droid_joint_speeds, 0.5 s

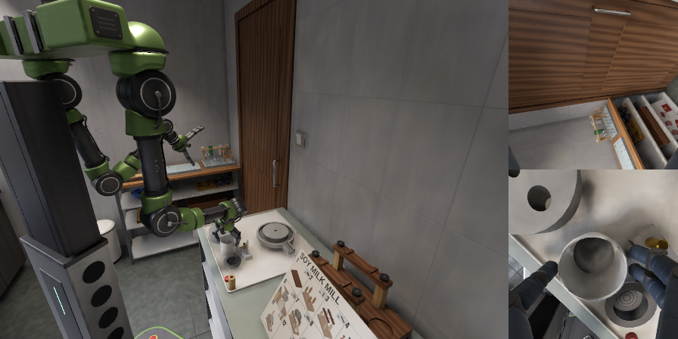R joints 16 -9 87 40 -91 52, 408 -227 69, 20 5 -98, 23 -97 0, 78, tips 0 -48 146, 12 47 146, -12 47 147. L joints -18 6 127 -2 -101 -2, 599 58 461, 90 -28 -33, -30 14 -94, 126, tips 0 103 127, 12 -102 129, -12 -102 129. Torso joints 828. Base. Camera -381 -786 805, 83 43 -36, 46 -89 -1

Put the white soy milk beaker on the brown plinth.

[0.00, 0.00, 0.00, 0.00, 0.00, 0.00, 0.59, 0.000, 0.022, -0.002, 0.000, -0.018, 0.000, 0.000, -0.019, 0.000, 0.00, 0.00, 0.00, 0.00, 0.00, 0.00, 0.00, 0.000, 0.000, 0.000, 0.000, 0.000, 0.000, 0.000, 0.000, 0.000, 0.000, 0.000, 0.000, 0.000]
